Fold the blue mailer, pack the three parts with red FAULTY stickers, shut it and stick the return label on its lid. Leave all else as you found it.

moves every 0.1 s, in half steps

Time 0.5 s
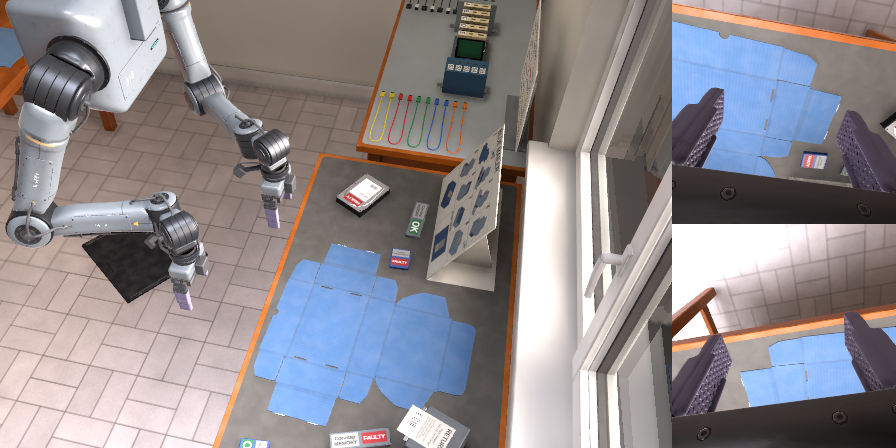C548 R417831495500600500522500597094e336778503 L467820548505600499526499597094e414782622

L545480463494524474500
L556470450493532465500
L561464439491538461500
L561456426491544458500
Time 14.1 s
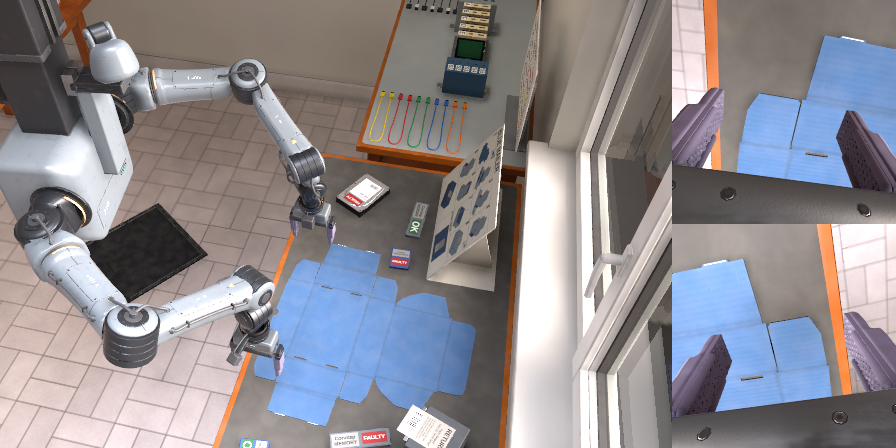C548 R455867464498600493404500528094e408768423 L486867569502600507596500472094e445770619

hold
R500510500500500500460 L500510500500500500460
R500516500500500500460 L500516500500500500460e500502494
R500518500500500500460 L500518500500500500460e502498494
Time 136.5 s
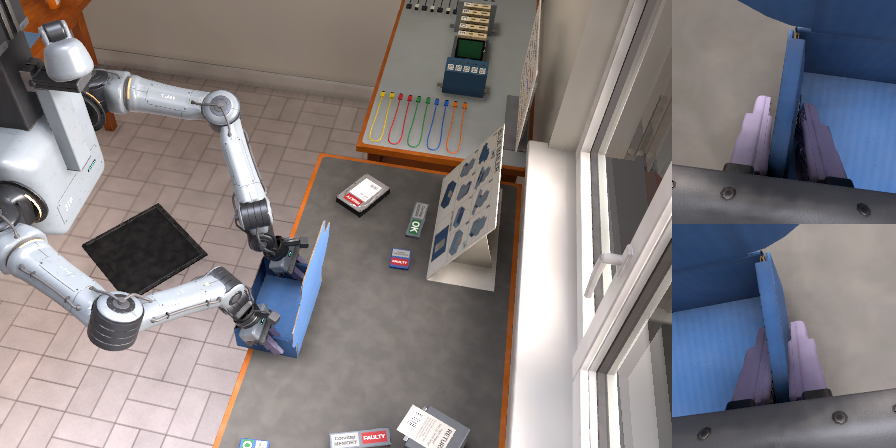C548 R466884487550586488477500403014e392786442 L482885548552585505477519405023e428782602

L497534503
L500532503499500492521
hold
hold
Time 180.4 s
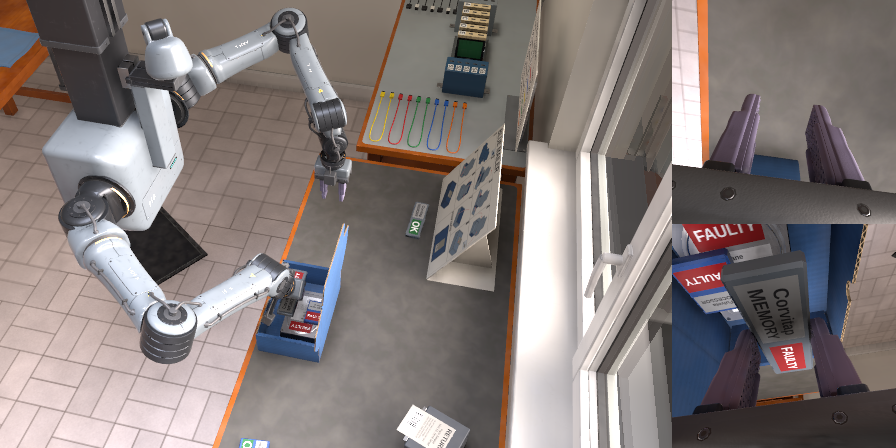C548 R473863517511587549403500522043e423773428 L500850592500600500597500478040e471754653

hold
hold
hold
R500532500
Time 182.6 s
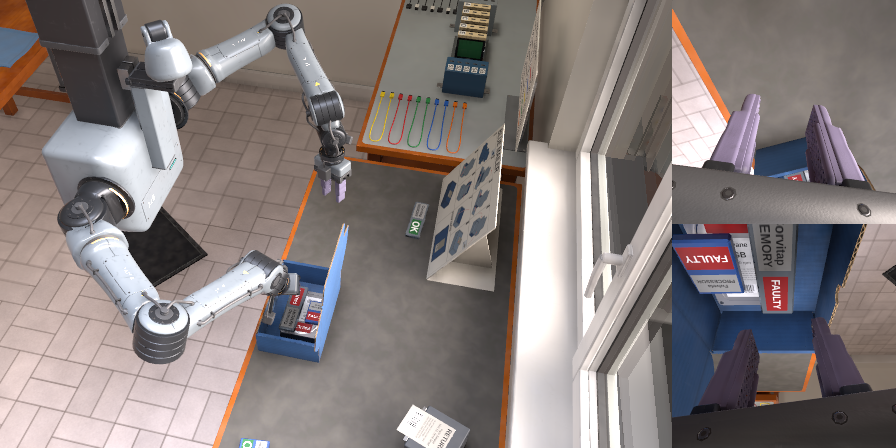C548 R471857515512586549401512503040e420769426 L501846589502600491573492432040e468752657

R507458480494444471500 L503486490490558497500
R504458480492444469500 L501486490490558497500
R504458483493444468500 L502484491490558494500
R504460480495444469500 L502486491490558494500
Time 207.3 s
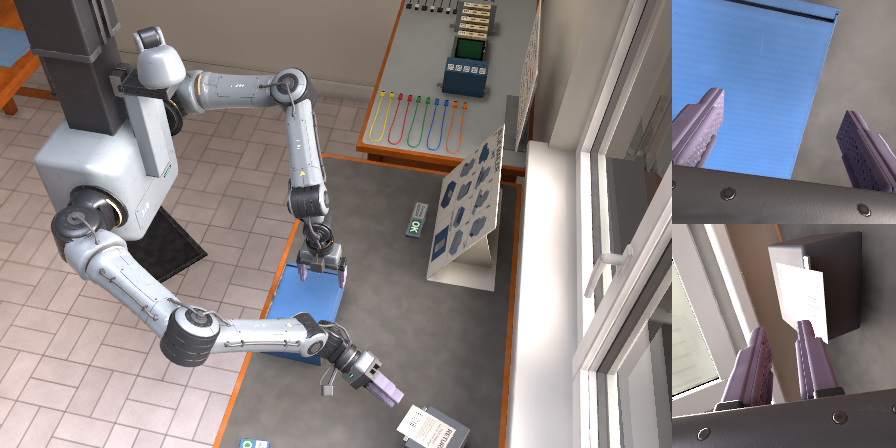C548 R537860436578535448470594520024e433783433 L494857522504600499597496476094e477754587

R510558495482498472500
R515544489486500480500
R519528487492500488500
R525516487495498493500e500536521
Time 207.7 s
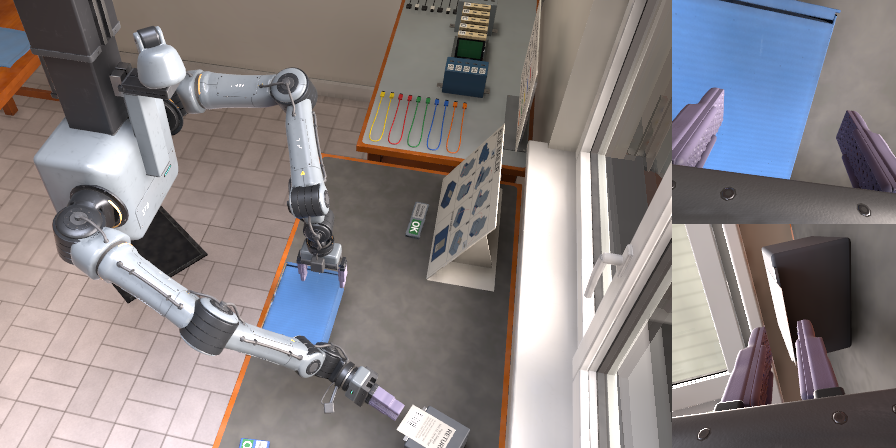C548 R540870434582517446486599509024e438793444 L494857522504600499597496476094e477754587

R527506484e495534509
R523502483500500500476e498526506
R515500489e497514503
hold
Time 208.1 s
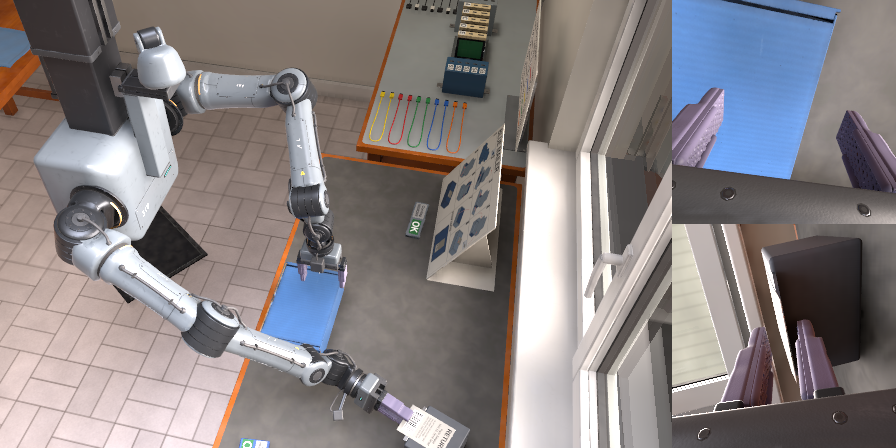C548 R545871431583516446487599509019e437798446 L494857522504600499597496476094e477754587

hold
hold
hold
hold
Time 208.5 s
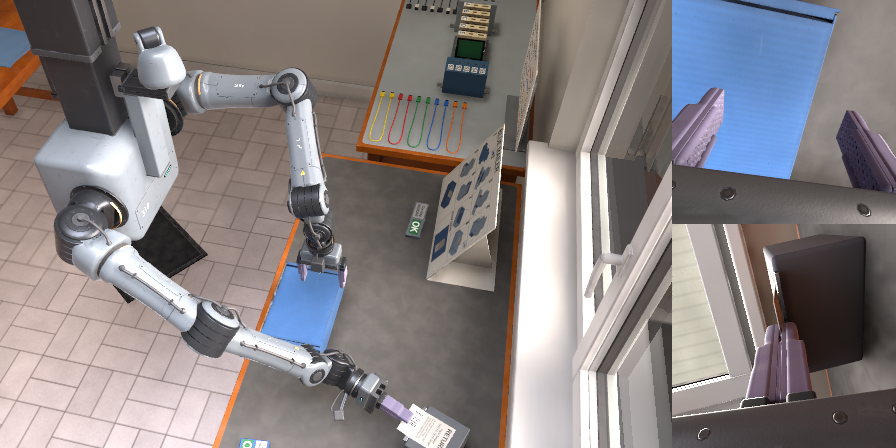C548 R546870431583515446487599508000e437798446 L494857522504600499597496476094e477754587

hold
R489492506 L499500507497516497460
R478476513e485478466 L497500513493532496460
R470454519503500505500e481458449 L493502518493536496460
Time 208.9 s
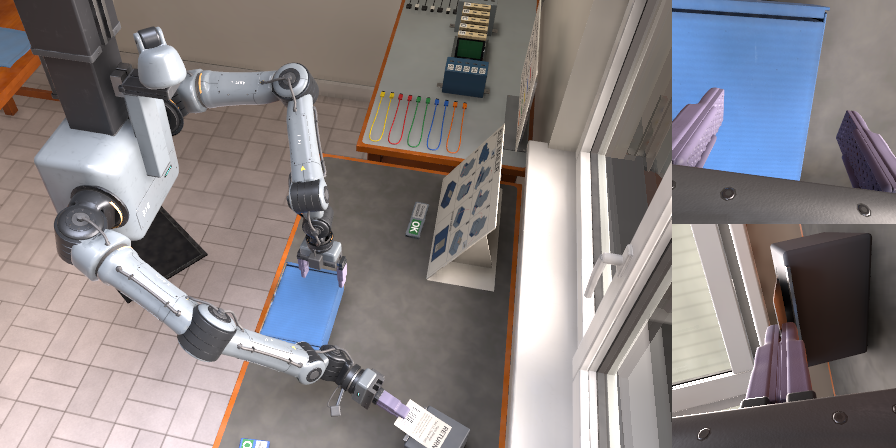C548 R542867433583516446486599509000e436796443 L494856524505600495592493461094e477753591

R473436516505500507500 L493504518493536496500
R477424520505494510500 L498500514491536495460
R472428529504488514500 L500500516491536495460
R462442547500476518500 L496502517493536496460
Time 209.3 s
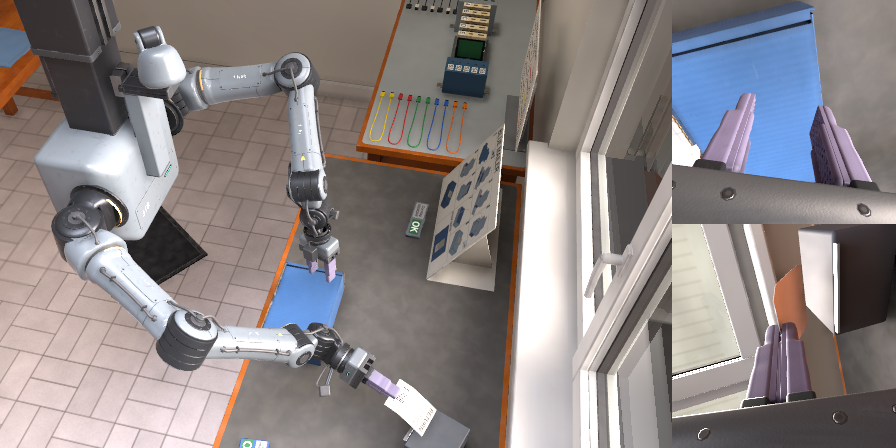C548 R536851439584525453477597511000e430783430 L493857527506599487577487438040e478752599

R455458562499462523500e449446443 L494502516494536495460
R452466572498452527500e436464440 L495500515491538495467
R445472579496444529500e430474443 L495500515491538495500
R441476587495440527500e433476453 L496500517493536496500e497490531
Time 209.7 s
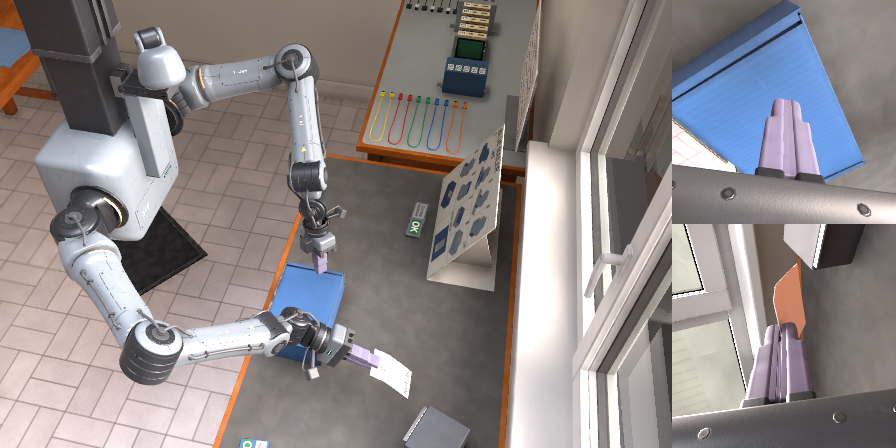C548 R525844455589542485456590496000e417774417 L492857531505598480556480420000e478750607

R440478588496440526500 L494500516493536496500e496488529
R441482587498440524500 L495500515491536495500
R438490587499438523500 L497502516491536495500
R434494586500436518500 L496500517493536496500
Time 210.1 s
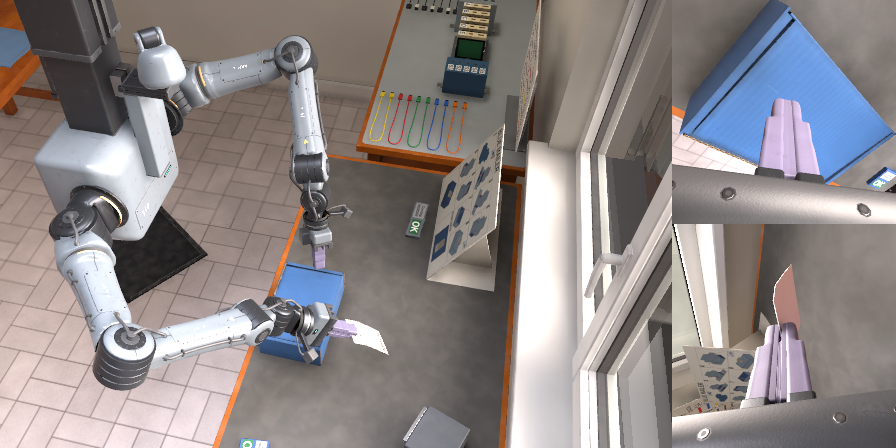C548 R511841474579557522450582472000e407767411 L491857534502596473531473409000e477749614

R431498586501436514500 L494500516493536496500e500516540
R431504586504436511500 L494500516494536495500e500518540
R430508588505434510500 L496502517492536493500e497506531
R428512586506434505500 L494502516491536495500e495506530
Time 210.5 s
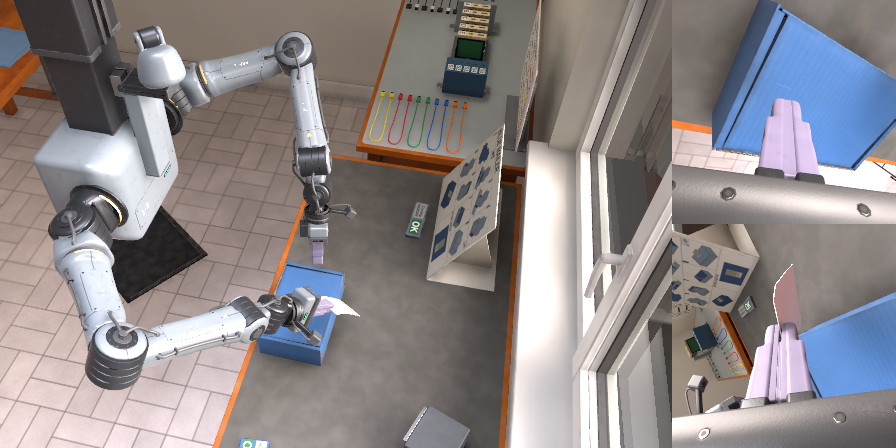C548 R496841493555560557463579452000e405765410 L490857538498594467504467406000e477751621

R428514586507434504500 L494500516493536496500e497518534
R427514585509434505500e531514516 L493500518493538496500e497516531
R432512576509438505500e535516517 L496500517493534496500
R457508544505460504500 L498502511494520498500
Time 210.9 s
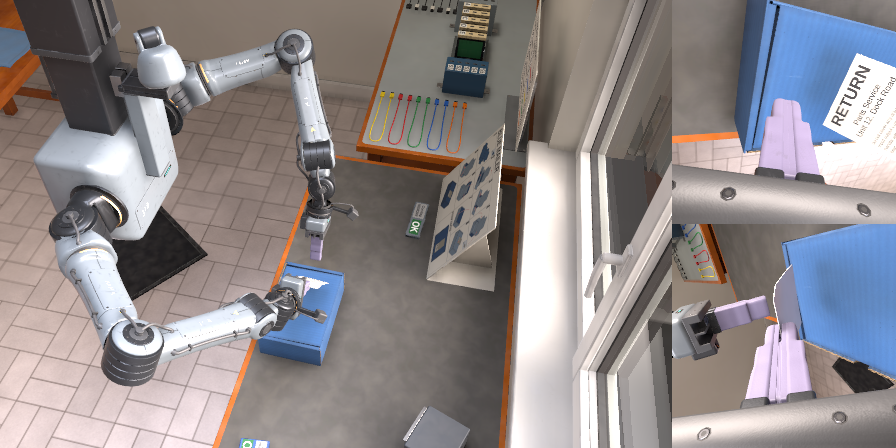C548 R482844510523557579485582445000e411767413 L489858541491593464479463410000e476753628

R484502515 L499500502498508499500
hold
hold
R500502500
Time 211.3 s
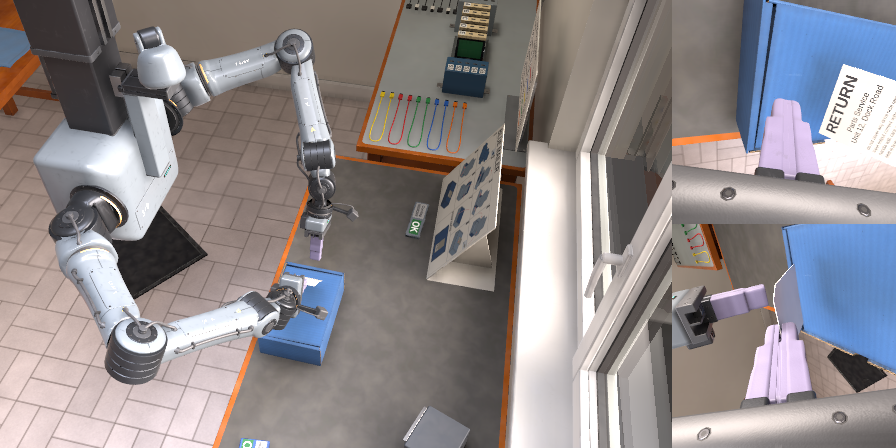C548 R481844511520558579486582444000e412767414 L488857541491593464477463410000e476753628

hold
R500502500
R497504500 L500500500
hold
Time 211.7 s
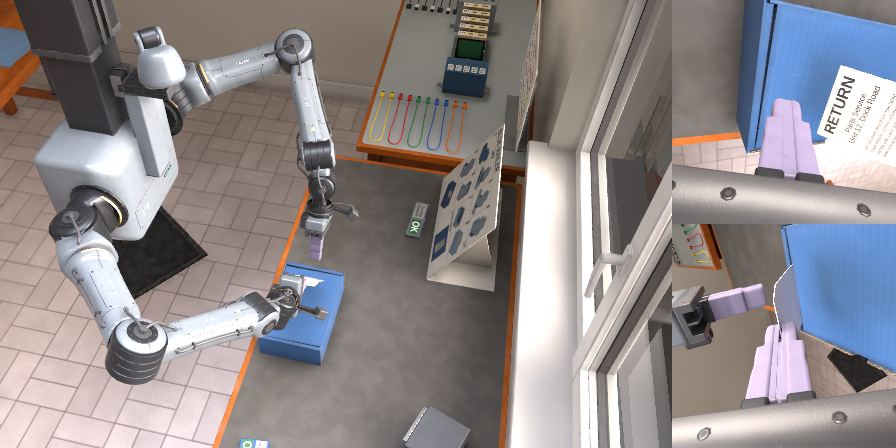C548 R480844511520558579486582444000e412767414 L489857541491593464477463410000e476753628

hold
hold
R504526498 L492506467
R505552497 L485512434
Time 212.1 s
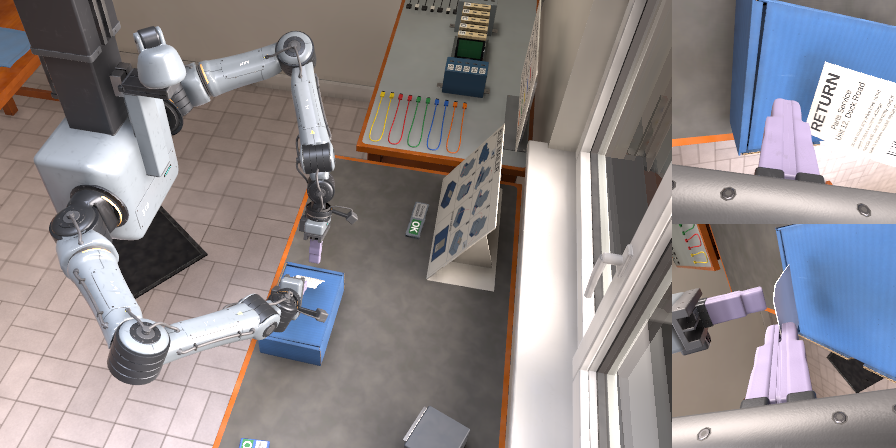C548 R481848511520558579486582444000e413769415 L487858537491593464477463410000e477754626

R500554487 L481516423
R497544479 L482518429
R494544476 L484522442500498500500
R494548476 L489526454e506520453
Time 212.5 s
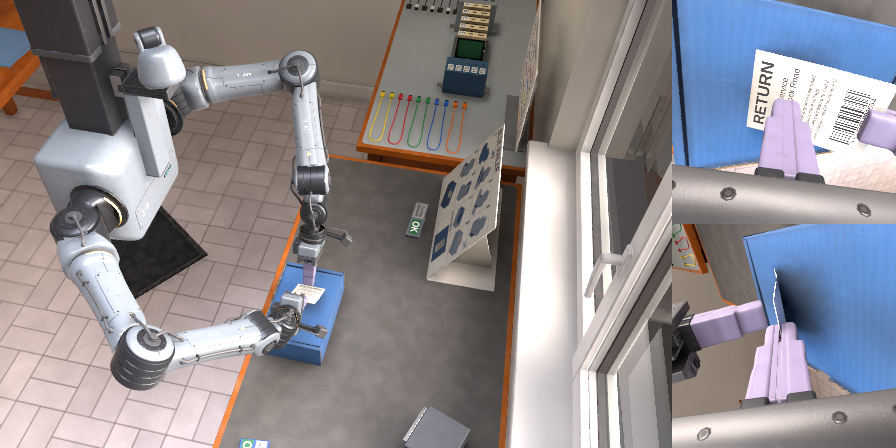C548 R480859507520558579486582444000e413774415 L484863522491593464478463410000e480758612

R494546479 L492528467e504518464
R496542483 L494530479e502518473
R498526490 L498526487
R498508499500500500510 L498520493
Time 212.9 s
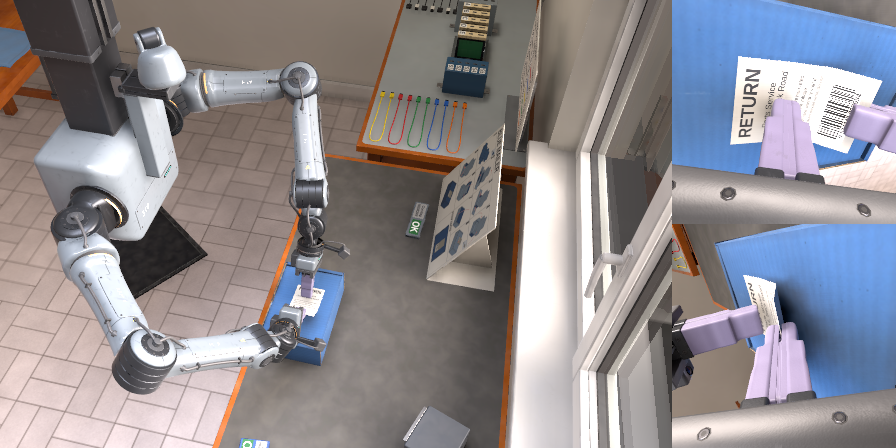C548 R479866504520558579486582444000e413778415 L483869518491593464478463410000e480762606

L500516494
L500514497
L498508499
hold
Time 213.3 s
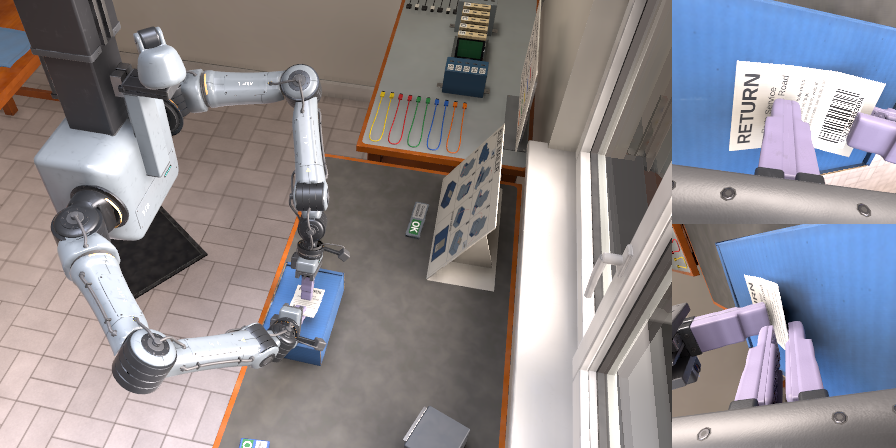C548 R479866504520558579486582444011e413778415 L483870517491593464478463410000e480764605

hold
hold
hold
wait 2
R500496497
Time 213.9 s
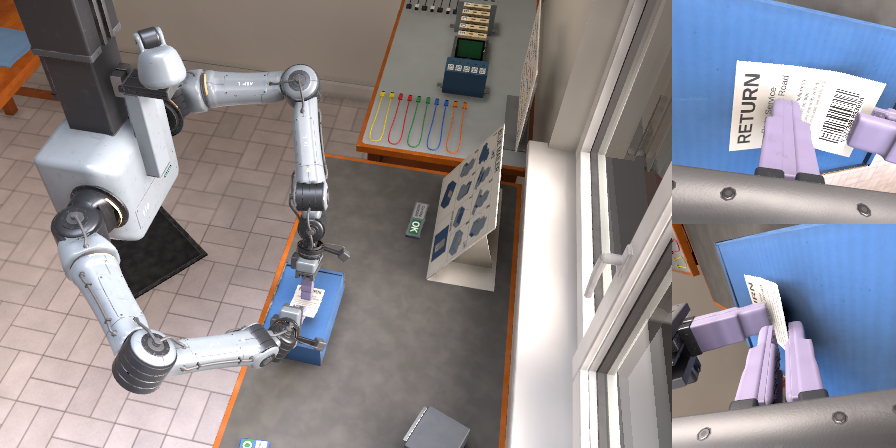C548 R479866504520558579486582444011e413778415 L483870517491593464478463410000e480764605

hold
hold
hold
hold
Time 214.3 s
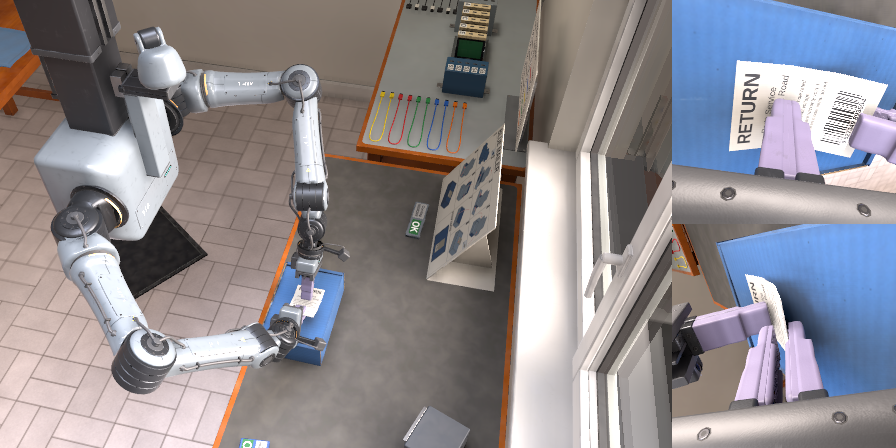C548 R479865504520558579486582444011e413778415 L483870517491593464478463410000e480764605

R494488482
R490474465500500500520 L498504496
R486458451 L496492489
R486444446e447480470 L494478476
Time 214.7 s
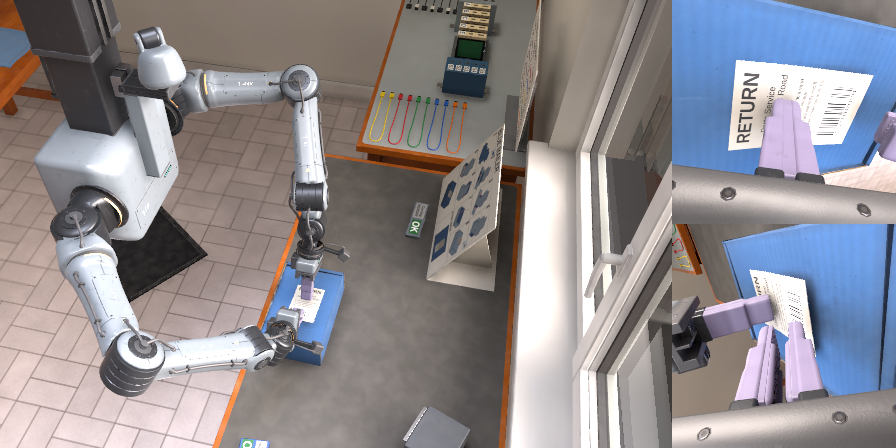C548 R478860497520558579486582444011e407774412 L483869517491593464478463410000e480763604

R485430437e435478468 L486480451
R483422430 L484492433
R482416429 L484506442
R482420435 L490512460
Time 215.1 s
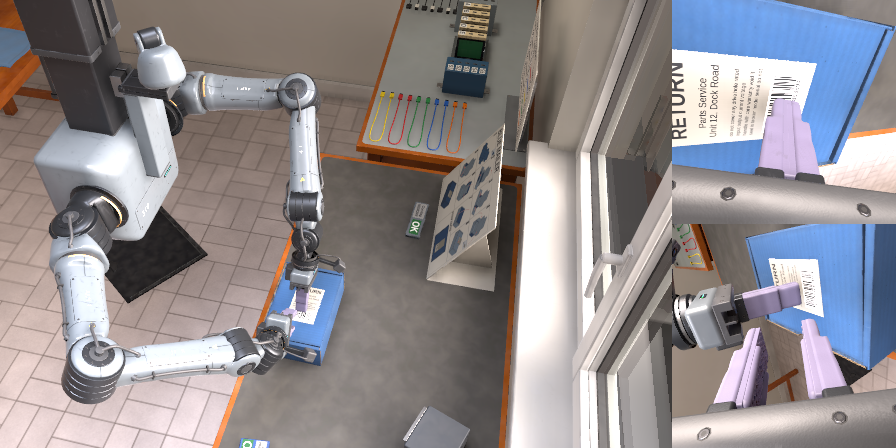C548 R474843482521558579486582444031e392769405 L480867504491593464478463410000e479764594

R490450462 L496518483
R498484490502498501500 L500518497
L502512501
hold
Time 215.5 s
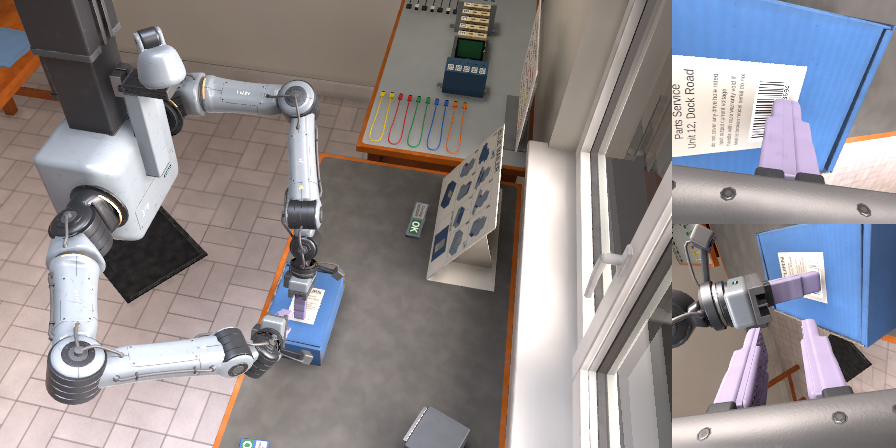C548 R473837478520557580486582444031e388767404 L479870502491593463478462410000e479766592

hold
L502458510500500500540
L505416525e498436536
L509414560
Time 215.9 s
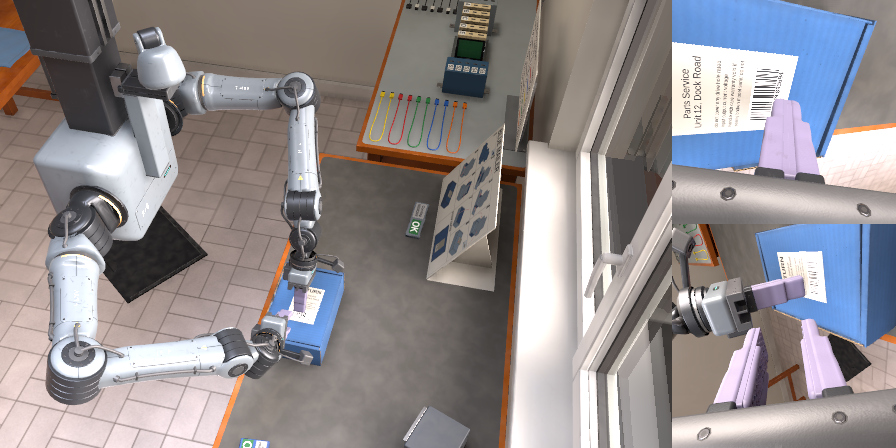C548 R473837477520557580486582444031e388767404 L479861504491593463478462410000e479760596

L511438594
L513452611
L513456617
L515456618e472462616
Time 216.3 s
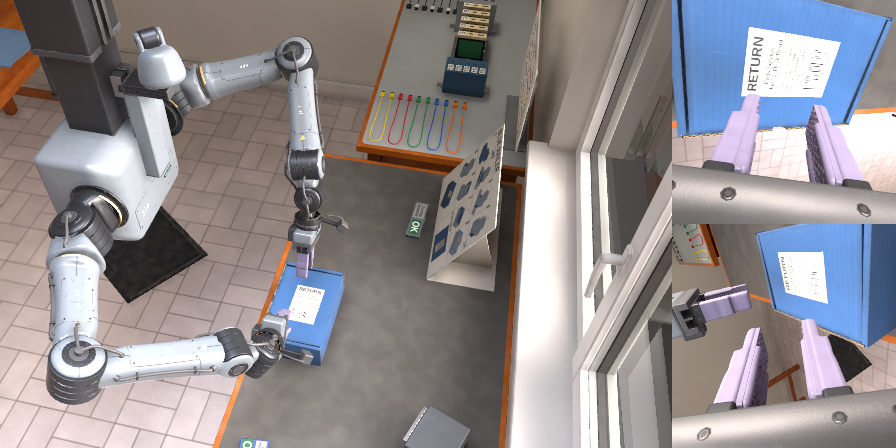C548 R473837478520557580486582445031e388767404 L482849527492593463478462410040e477751619

L511460610
L507476569
hold
hold
